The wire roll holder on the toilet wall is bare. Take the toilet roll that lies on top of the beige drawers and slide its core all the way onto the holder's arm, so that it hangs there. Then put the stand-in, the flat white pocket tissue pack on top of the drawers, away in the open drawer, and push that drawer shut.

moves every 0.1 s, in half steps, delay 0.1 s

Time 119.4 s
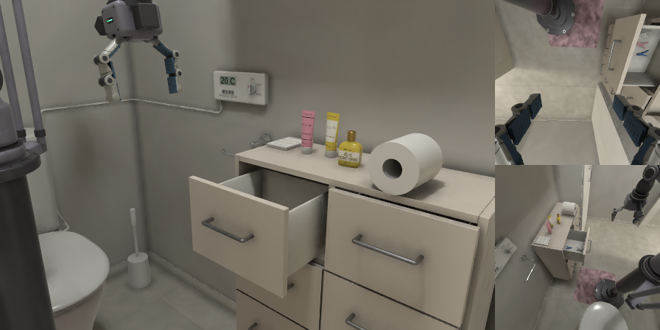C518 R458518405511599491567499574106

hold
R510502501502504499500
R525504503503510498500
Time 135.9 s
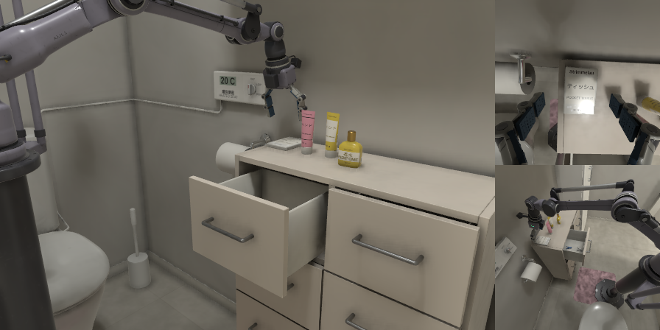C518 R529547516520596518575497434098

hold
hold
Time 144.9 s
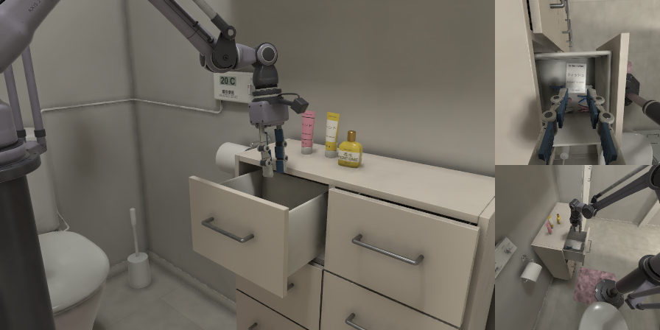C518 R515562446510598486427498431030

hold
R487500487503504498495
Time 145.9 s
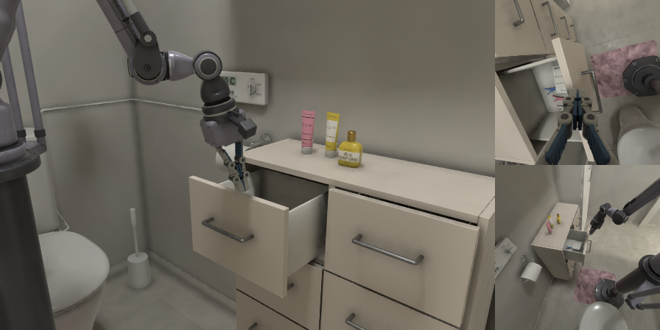C518 R495565425524597509416526452000

R501548502
R515532517
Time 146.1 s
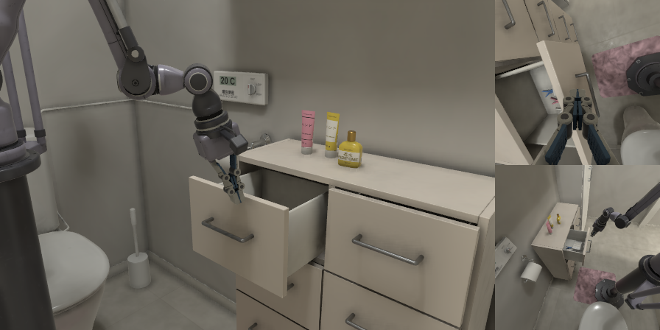C518 R494570423526596511416528454000

R521514523500498500500
R525504527502496496500
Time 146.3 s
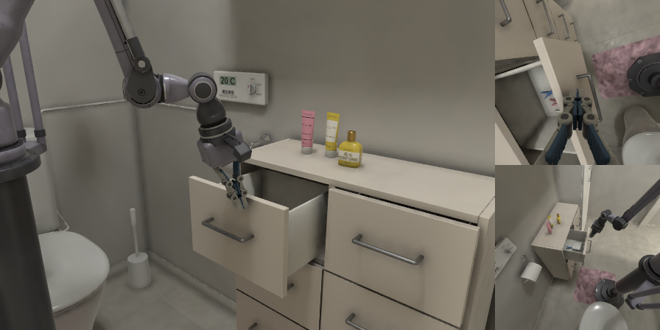C518 R495573425525596511416527453000

R530500534505496492500
R540500544510496485500
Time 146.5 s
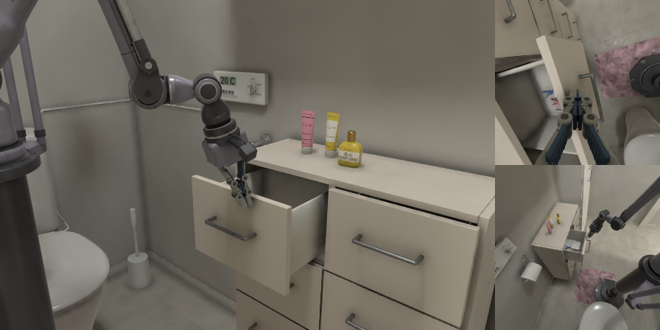C518 R498573428527596512417529452000

R548498553514496477500
R554498559516496472500
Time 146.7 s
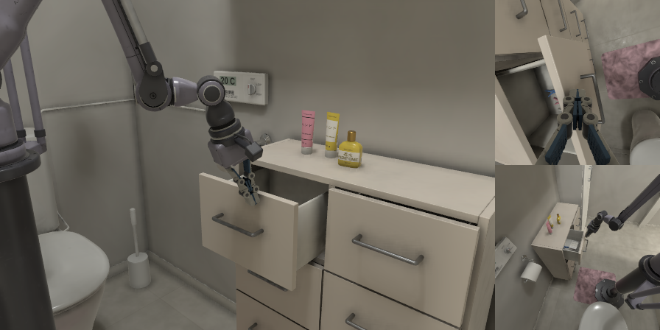C518 R502573432533593516420536452000

R554498559514496473500
R553498557515498475500
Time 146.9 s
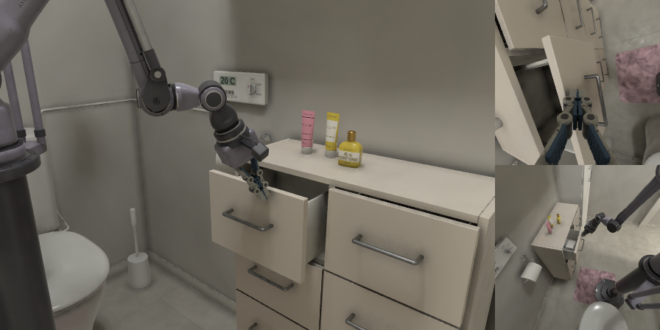C518 R507573437539590520424544453000

R548498553514498480500
R537498543511496487500
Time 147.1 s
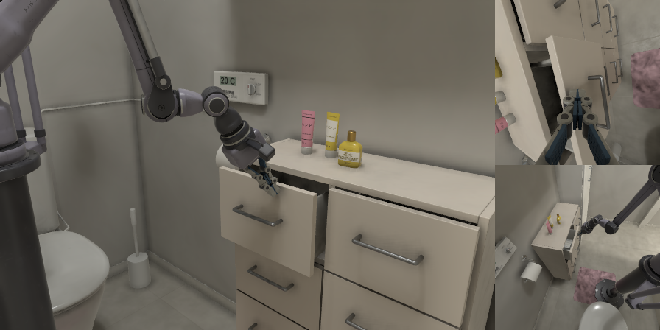C518 R512573443547584525429554455000

R528498532507496491500
R521498523503498493500
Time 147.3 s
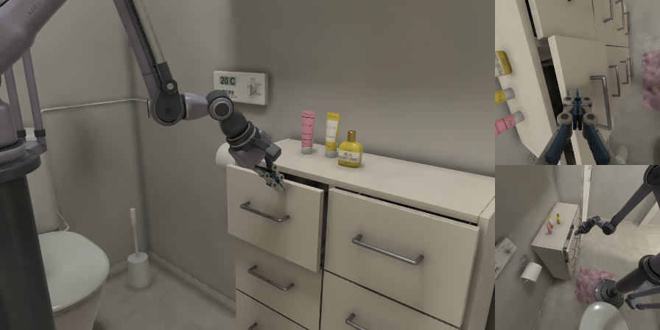C518 R517573448552580530433560456000

R516500519
R509500511500498500500
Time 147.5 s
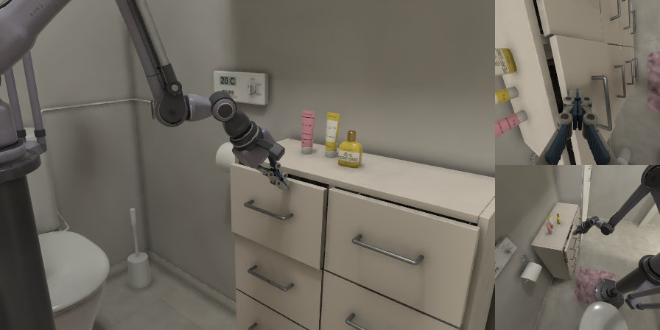C518 R519573451554579530434561456000

R507500508
R506500506
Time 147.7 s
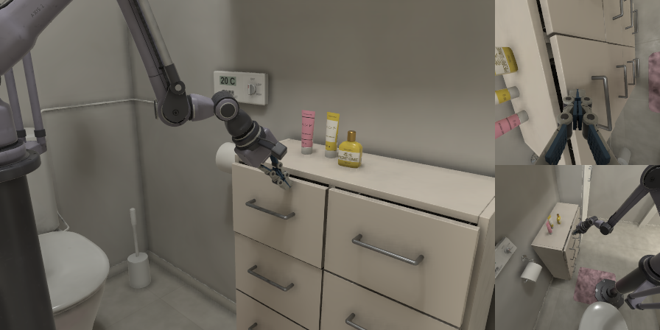C518 R520573452553579531435561456000

R506500506
R504500507
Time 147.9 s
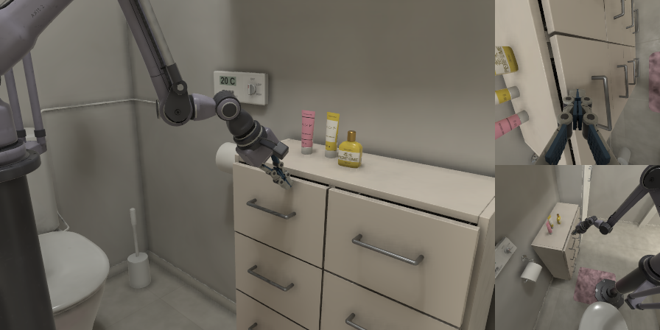C518 R521573452553579531435561456000

R504500507500498500500
hold
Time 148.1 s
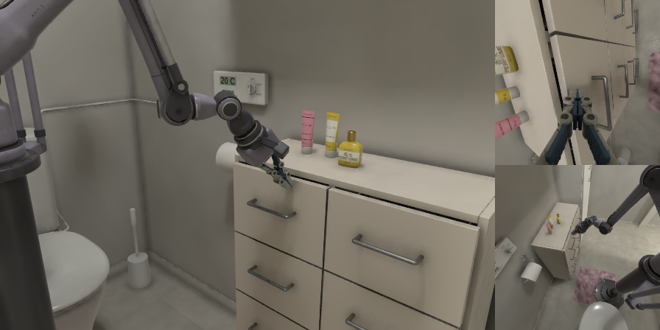C518 R521573452553579531434561455000

hold
R489490493502500499510
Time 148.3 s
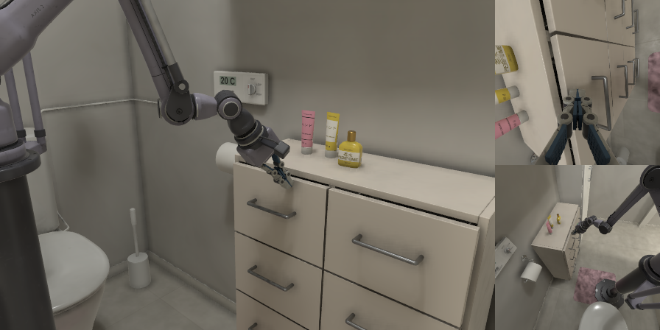C518 R521573452552579531435561455000

R473478479502500499536
R464462463
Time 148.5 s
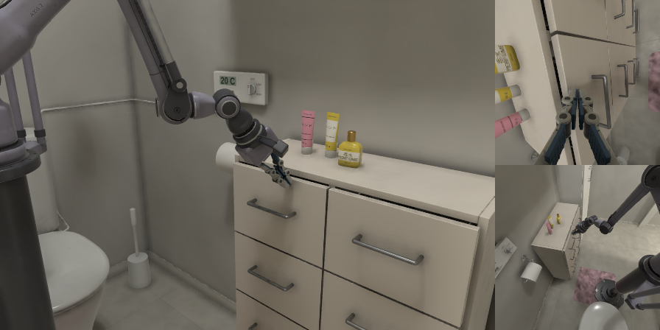C518 R520571451553579531435561455009

R465448461500500500540
R466434460500500500540
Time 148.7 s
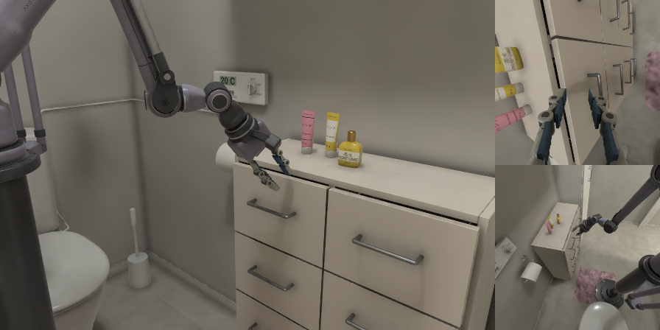C518 R516567447553579531435561455039

R466426460500500500540
R476440468500500500535
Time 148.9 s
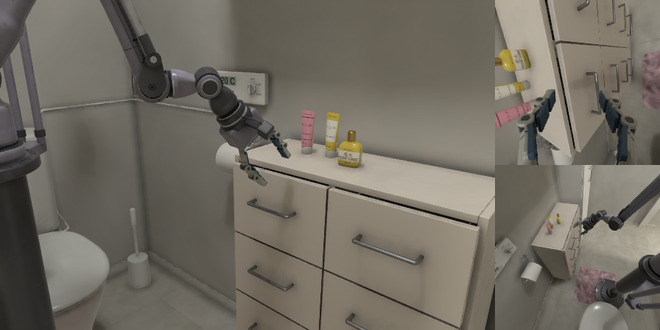C518 R512559443553579531435561455083

R485458479
R494480490
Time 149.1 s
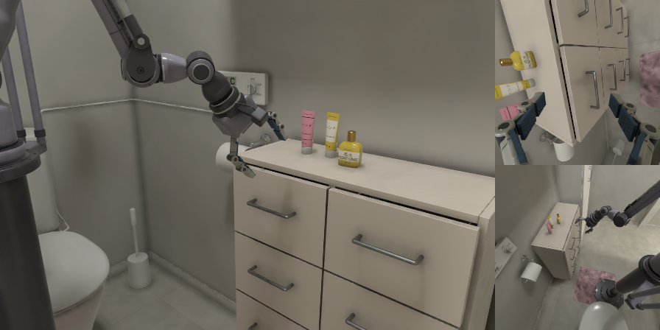C518 R510553440552579531435561455105

R498494497
hold
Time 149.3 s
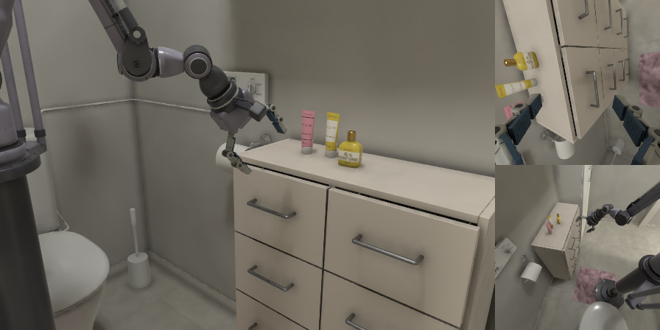C518 R509551439552579531435561455106

hold
hold
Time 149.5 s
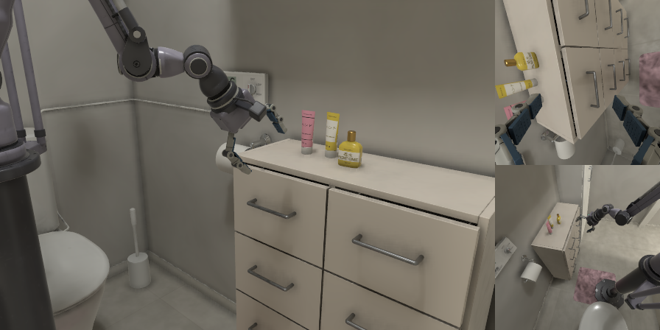C518 R509551439553579531435561455106

hold
hold
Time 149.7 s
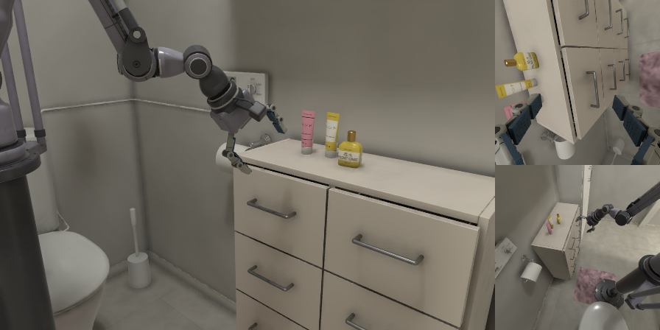C518 R509551439553579531435561455106

hold
hold
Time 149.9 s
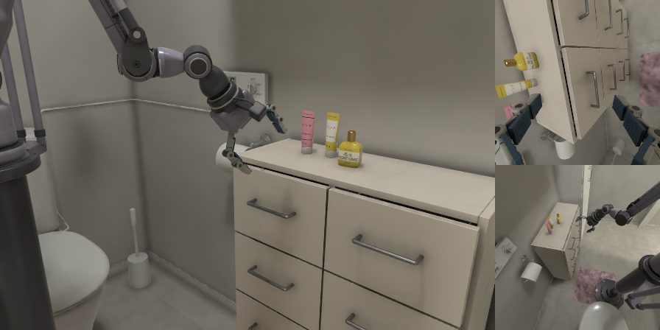C518 R509551439553579531435561455106

hold
hold
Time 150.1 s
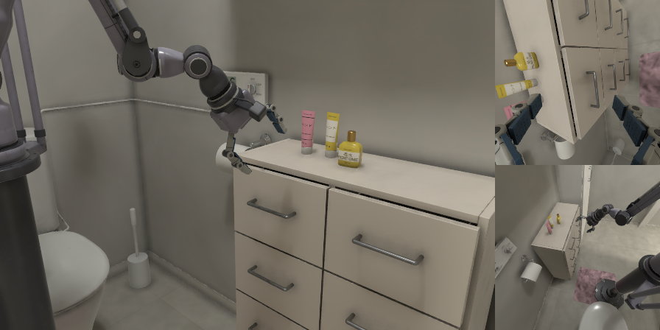C518 R509551439553579531435561455106

hold
hold
